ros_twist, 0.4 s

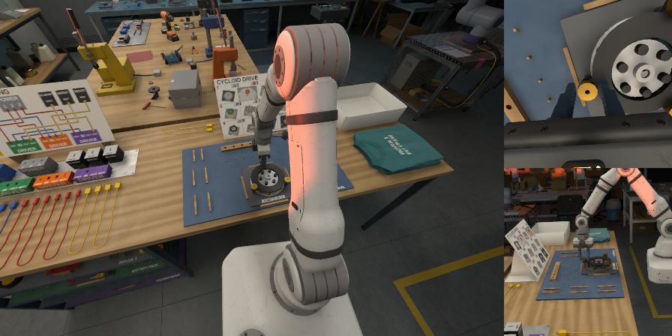R 531 32 74, -1 -4 -100, -100 4 1, 35. Base. Head -6 52. Camera -2 142 708, 61 -7 -79, -11 -99 0

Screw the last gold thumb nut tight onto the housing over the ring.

twist: {linear: {x: 0.001, y: 0.000, z: 0.001}, angular: {x: 0.00, y: -0.01, z: 2.06}}
gripper: {position: 0.035}
cmd_vel: {linear: {x: 0.000, y: 0.000}, angular: {z: 0.000}}
head: {pan: 0.00, tilt: 0.00}
